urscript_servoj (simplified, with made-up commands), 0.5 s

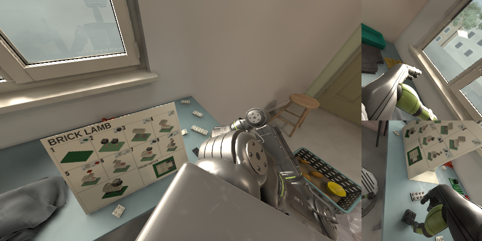R joints -51 10 84 135 94 -97 -53, 81 -422 803, 0 0 -100, 92 38 0, 30, tips 15 16 124, 15 78 126, 7 43 74, -10 40 66, -21 39 60. L joints 29 31 2 134 32 -71 100, 508 203 1088, 62 -77 -12, -78 -63 -2, 96, tips 15 12 123, 21 -106 124, 4 -106 125, -13 -107 122, -28 -104 102. Torso joints 312. Head -59 44. Camera 61 -71 1284, 37 -62 -69, -86 -52 0
right: servoj([-0.8912, 0.1658, 1.4656, 2.3615, 1.6428, -1.6910, -0.9183])
right: rq_move(175)
right: set_thumb([0.015, 0.016, 0.124])
right: set_index([0.015, 0.078, 0.126])
right: set_middle([0.007, 0.043, 0.074])
right: set_ring([-0.010, 0.040, 0.066])
right: set_little([-0.021, 0.039, 0.060])
left: servoj([0.5067, 0.5350, 0.0269, 2.3368, 0.5653, -1.2315, 1.7429])
left: rq_move(0)
left: set_thumb([0.015, 0.012, 0.123])
left: set_index([0.021, -0.106, 0.124])
left: set_middle([0.004, -0.106, 0.125])
left: set_ring([-0.013, -0.107, 0.122])
left: set_little([-0.028, -0.104, 0.102])
set_torso([0.312])
set_head([-1.0282, 0.7684])

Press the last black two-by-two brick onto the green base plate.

right: servoj([-0.8736, 0.0861, 1.3903, 2.3072, 1.5638, -1.6683, -1.0620])
right: rq_move(185)
right: set_thumb([0.015, 0.018, 0.124])
right: set_index([0.015, 0.076, 0.125])
right: set_middle([0.006, 0.043, 0.074])
right: set_little([-0.021, 0.040, 0.060])
left: servoj([0.5068, 0.5350, 0.0262, 2.3357, 0.5651, -1.2309, 1.7426])
